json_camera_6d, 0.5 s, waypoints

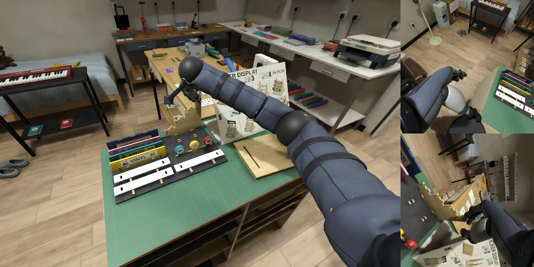R -15 -134 702, 42 42 80, -60 -53 60, 16, tips 15 31 124, 24 62 125, 6 62 125, -10 41 66, -21 39 60. L -423 86 221, 47 30 83, 88 -7 -47, 96, tips 15 12 123, 21 -106 124, 4 -106 125, -13 -107 122, -28 -104 102. Base. Head -20 41. Camera 572, 0 -75 -66
{"right": {"position": [-0.015, -0.134, 0.702], "rotation": [-0.676, 0.737, -0.032, -0.604, -0.528, 0.597], "gripper": 0.016, "thumb": [0.015, 0.031, 0.124], "index": [0.024, 0.062, 0.125], "middle": [0.006, 0.062, 0.125], "ring": [-0.010, 0.041, 0.066], "little": [-0.021, 0.039, 0.060]}, "left": {"position": [-0.423, 0.086, 0.221], "rotation": [0.085, -0.951, 0.298, 0.881, -0.068, -0.468], "gripper": 0.096, "thumb": [0.015, 0.012, 0.123], "index": [0.021, -0.106, 0.124], "middle": [0.004, -0.106, 0.125], "ring": [-0.013, -0.107, 0.122], "little": [-0.028, -0.104, 0.102]}, "base": [0.000, 0.000, 0.000], "head": [-0.345, 0.720]}

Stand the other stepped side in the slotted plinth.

{"right": {"position": [-0.080, -0.125, 0.745], "rotation": [-0.758, 0.646, 0.086, -0.429, -0.593, 0.681], "gripper": 0.015, "thumb": [0.015, 0.032, 0.124], "index": [0.024, 0.062, 0.125], "middle": [0.006, 0.062, 0.125], "ring": [-0.010, 0.041, 0.066], "little": [-0.021, 0.039, 0.060]}, "left": {"position": [-0.424, 0.086, 0.221], "rotation": [0.085, -0.951, 0.297, 0.880, -0.068, -0.470], "gripper": 0.096, "thumb": [0.015, 0.012, 0.123], "index": [0.021, -0.106, 0.124], "middle": [0.004, -0.106, 0.125], "ring": [-0.013, -0.107, 0.122], "little": [-0.028, -0.104, 0.102]}, "base": [0.000, 0.000, 0.000], "head": [-0.345, 0.720]}
